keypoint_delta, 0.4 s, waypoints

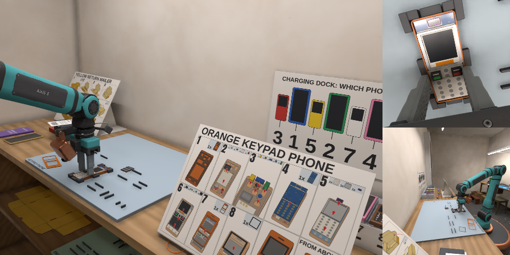R -341 459 987, 1 100 -2, 76 -2 -65, 43. Base. Camera 496, 1 28 96, 100 -5 0

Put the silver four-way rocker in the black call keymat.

R501490499499500502500500502 B500500500
